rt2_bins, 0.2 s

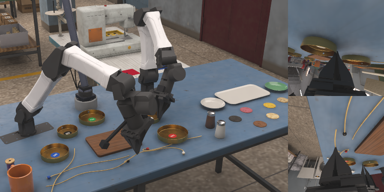R 484 -81 51, 5 39 -92, -98 -16 -12, 0. L 301 175 21, 24 -59 -77, 92 40 -2, 2. Camera 1367 -749 782, -71 56 -43, 61 79 1

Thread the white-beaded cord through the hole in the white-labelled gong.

0 114 137 159 136 110 131 255 128 128 128 128 128 128 255
